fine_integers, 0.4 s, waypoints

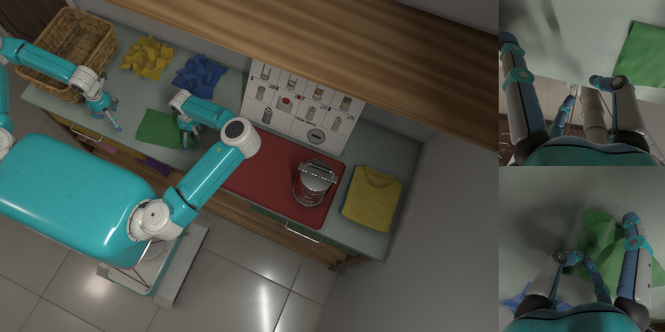R 431 -128 38, 1 0 -100, -13 99 0, 0, tips 0 -4 122, 75 0 122, 0 8 122, -76 0 122. L 345 166 108, 0 0 -100, 87 -50 0, 35, tips 0 24 123, 95 0 109, 0 -24 123, -95 0 109. Base. Camera -44 -583 1330, 31 14 -94, 40 -92 0
43077,-12821,3785,-2038,31268,-1,0,0,-426,12180,7539,0,12201,0,847,12216,-7567,0,12198,34547,16644,10807,27189,15703,-70,3452,0,2365,12303,9524,0,10948,0,-2426,12305,-9531,0,10943,0,0,0

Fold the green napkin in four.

42909,-11665,5011,-2063,31245,-57,0,0,1862,10303,7565,0,12137,0,-2558,9167,-7529,0,12215,34484,16658,10706,27198,15711,-88,3496,0,2362,12308,9580,0,10911,0,-2434,12241,-9668,0,10809,4,-5,7
